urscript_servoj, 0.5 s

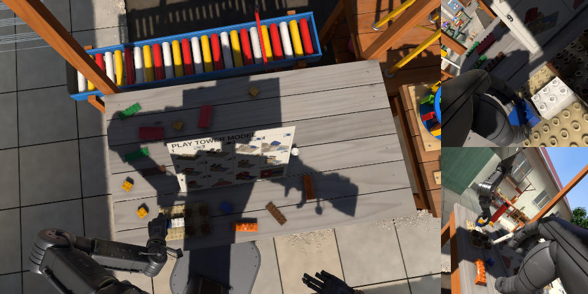R joints 66 100 -109 130 154 -43 -116, 244 -225 992, 4 49 -87, 7 87 49, 42, tips 13 12 104, 20 67 105, 5 67 105, -9 34 55, -18 33 50. L joints 7 70 -89 130 -25 -79 126, 205 286 797, 0 0 -100, -88 -48 0, 26, tips 13 -19 104, 20 -58 105, 5 -58 105, -8 -36 47, -18 -35 43. Torso joints 813. Base. Camera 370 140 1933, 17 5 -98, 37 -93 1
servoj([1.1550, 1.7461, -1.9105, 2.2652, 2.6932, -0.7427, -2.0275]) # right
rq_move(121) # right
set_thumb([0.013, 0.012, 0.104]) # right
set_index([0.020, 0.067, 0.105]) # right
set_middle([0.005, 0.067, 0.105]) # right
set_ring([-0.009, 0.034, 0.055]) # right
set_little([-0.018, 0.033, 0.050]) # right
servoj([0.1224, 1.2247, -1.5463, 2.2709, -0.4298, -1.3810, 2.1967]) # left
rq_move(171) # left
set_thumb([0.013, -0.019, 0.104]) # left
set_index([0.020, -0.058, 0.105]) # left
set_middle([0.005, -0.058, 0.105]) # left
set_ring([-0.008, -0.036, 0.047]) # left
set_little([-0.018, -0.035, 0.043]) # left
set_torso([0.813])
set_base([0.000, 0.000, 0.0000])

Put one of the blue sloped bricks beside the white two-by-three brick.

rq_move(120) # right
set_little([-0.017, 0.033, 0.050]) # right
servoj([0.1245, 1.2140, -1.5510, 2.2579, -0.4513, -1.3670, 2.1762]) # left
rq_move(218) # left
set_thumb([0.013, -0.037, 0.099]) # left
set_index([0.020, -0.050, 0.103]) # left
set_middle([0.005, -0.048, 0.102]) # left
set_ring([-0.009, -0.036, 0.046]) # left
set_base([0.000, 0.000, -0.0001])
